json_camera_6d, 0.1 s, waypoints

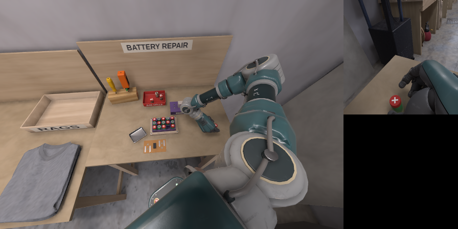R 259 66 680, 67 20 72, 33 78 -53, 29, tips 15 17 124, 15 77 125, 7 44 74, -10 40 66, -21 39 60. Base. Head -35 56. Camera 652, 0 -56 -83
{"arm": {"position": [0.259, 0.066, 0.680], "rotation": [0.667, -0.589, -0.457, 0.332, 0.783, -0.526], "gripper": 0.029, "thumb": [0.015, 0.017, 0.124], "index": [0.015, 0.077, 0.125], "middle": [0.007, 0.044, 0.074], "ring": [-0.010, 0.040, 0.066], "little": [-0.021, 0.039, 0.060]}, "base": [0.000, 0.000, 0.000], "head": [-0.604, 0.979]}

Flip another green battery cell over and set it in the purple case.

{"arm": {"position": [0.261, 0.065, 0.689], "rotation": [0.668, -0.589, -0.454, 0.332, 0.782, -0.527], "gripper": 0.028, "thumb": [0.015, 0.017, 0.124], "index": [0.015, 0.077, 0.125], "middle": [0.007, 0.043, 0.073], "ring": [-0.010, 0.040, 0.066], "little": [-0.021, 0.039, 0.060]}, "base": [0.000, 0.000, 0.000], "head": [-0.601, 0.978]}
